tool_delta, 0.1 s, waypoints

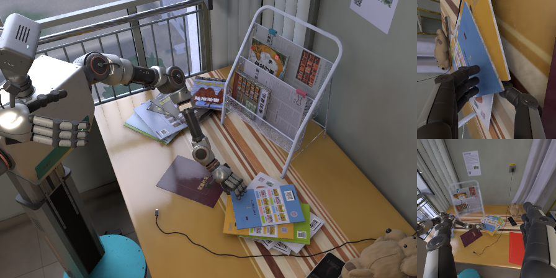R -327 587 648, 81 33 49, 51 3 -86, 126, tips 0 -75 145, 23 74 147, 0 74 147, -23 74 147. L 63 1409 1014, 63 59 -50, -46 81 36, 26, tips 0 23 145, 23 -21 147, 0 -21 146, -23 -21 146. Base. Camera 1444, -3 72 69, 100 4 0

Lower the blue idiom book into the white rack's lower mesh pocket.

R500500500 L500498497505500500491t500495500i500505500m500504500r500504500 B500500500
